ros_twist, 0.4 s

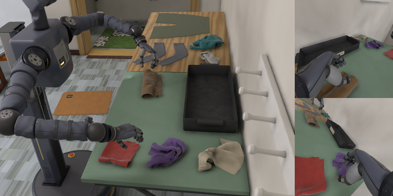R 524 -367 132, 17 24 -96, 65 70 29, 42, tips 15 18 125, 21 75 125, 4 76 126, -13 76 122, -28 79 109. L 506 222 182, -8 -57 -82, -96 26 -9, 42, tips 15 -18 125, 21 -76 126, 4 -76 126, -13 -76 122, -27 -78 109. Base. Camera 801 -1345 1019, -16 82 -55, 99 15 -6

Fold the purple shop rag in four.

right_twist: {linear: {x: 0.092, y: 0.045, z: 0.024}, angular: {x: -0.03, y: 0.14, z: -0.67}}
right_gripper: {position: 0.043}
right_thumb: {thumb_x: 0.000, thumb_y: 0.000, thumb_z: 0.000}
right_index: {index_x: 0.000, index_y: 0.002, index_z: 0.000}
right_middle: {middle_x: 0.000, middle_y: 0.000, middle_z: 0.000}
right_ring: {ring_x: 0.000, ring_y: 0.000, ring_z: 0.000}
right_little: {little_x: 0.000, little_y: 0.000, little_z: 0.000}
left_twist: {linear: {x: 0.000, y: 0.000, z: 0.000}, angular: {x: 0.00, y: 0.00, z: 0.00}}
left_gripper: {position: 0.042}
left_thumb: {thumb_x: 0.000, thumb_y: 0.000, thumb_z: 0.000}
left_index: {index_x: 0.000, index_y: 0.000, index_z: 0.000}
left_middle: {middle_x: 0.000, middle_y: 0.000, middle_z: 0.000}
left_ring: {ring_x: 0.000, ring_y: 0.000, ring_z: 0.000}
left_little: {little_x: 0.000, little_y: 0.000, little_z: 0.000}
cmd_vel: {linear: {x: 0.000, y: 0.000}, angular: {z: 0.000}}
